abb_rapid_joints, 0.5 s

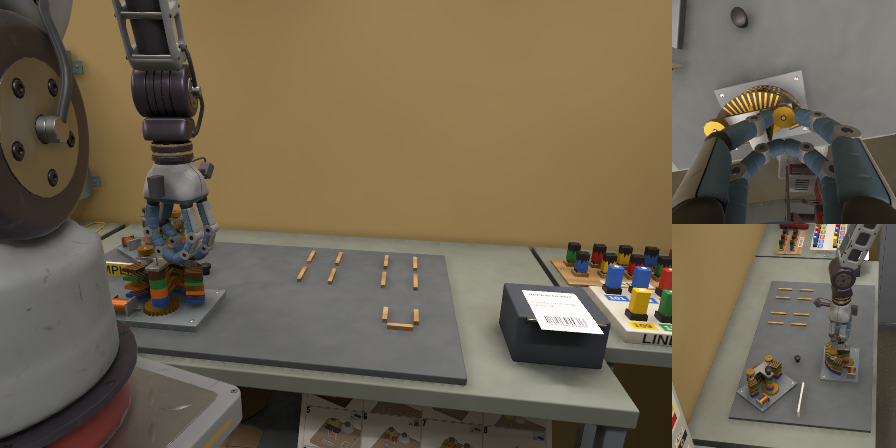R joints -26 31 127 0 22 112, 620 186 114, -1 0 -100, 7 -100 0, 18, tips 18 -17 146, 18 17 147, -18 5 142, -18 -5 142. Torso joints 498. Base. Camera 84 -312 388, 87 38 -31, 40 -92 1
MoveAbsJ [-25.7,31.3,127.0,0.1,22.1,111.6], vmax, fine, tool0;
g_MoveTo 18.0;
Set_thumb [18.0,-16.8,146.5];
Set_index [18.4,17.1,146.9];
Set_middle [-18.4,4.9,141.7];
Set_ring [-18.4,-4.9,141.7];
Set_torso [498.3];
Set_base [0.0,0.0,0.0];

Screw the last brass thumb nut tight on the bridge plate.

MoveAbsJ [-25.8,31.4,126.7,0.4,22.3,120.6], vmax, fine, tool0;
g_MoveTo 3.0;
Set_thumb [19.2,11.6,132.3];
Set_index [15.4,-21.9,123.9];
Set_middle [-18.4,-19.5,126.4];
Set_ring [-18.4,19.5,126.4];
Set_base [0.0,0.1,0.0];
